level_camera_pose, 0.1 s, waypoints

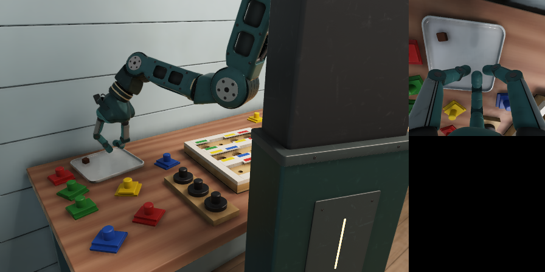R -249 360 811, -8 99 8, 95 5 31, 19, tips 0 -22 152, 18 11 153, 9 -5 135. Base. Camera 411, 0 37 93, 100 0 0
R438590453492599508595505531019t500500500i500500500m500500500 B500500500

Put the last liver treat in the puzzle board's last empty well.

R416593450489599508590507542019
